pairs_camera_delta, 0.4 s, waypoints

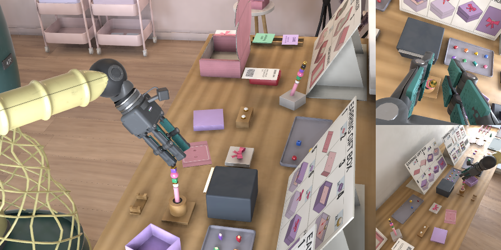R -29 60 1295, 65 71 27, -26 54 -80, 26. Camera 945, -8 -84 -54

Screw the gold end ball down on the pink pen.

position x=+1 y=+7 z=+4 rotation rx=+6.6 ry=-14.1 rz=+20.8
